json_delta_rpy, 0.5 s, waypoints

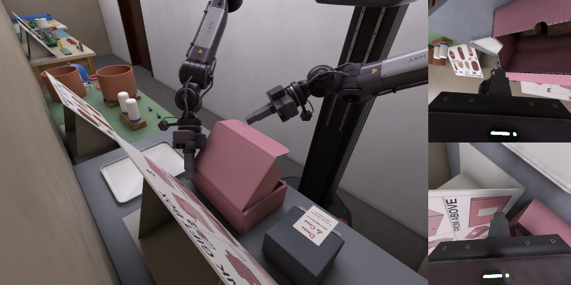R 655 -61 72, 39 48 -78, -70 -40 -60, 0. L 449 -40 182, 71 -50 -50, 57 82 0, 0. Base. Camera 877 341 510, -50 -64 -59, -78 62 -2

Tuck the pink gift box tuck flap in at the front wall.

{"right": {"position": {"x": 0.2, "y": 0.2, "z": -0.4}, "rotation": {"roll": 0.0, "pitch": -0.2, "yaw": 0.0}}, "left": {"position": {"x": 32.4, "y": 11.1, "z": 7.7}, "rotation": {"roll": 0.0, "pitch": 0.1, "yaw": -1.3}}, "base": {"forward": 0.0, "left": -0.1, "turn_left": 0.0}}
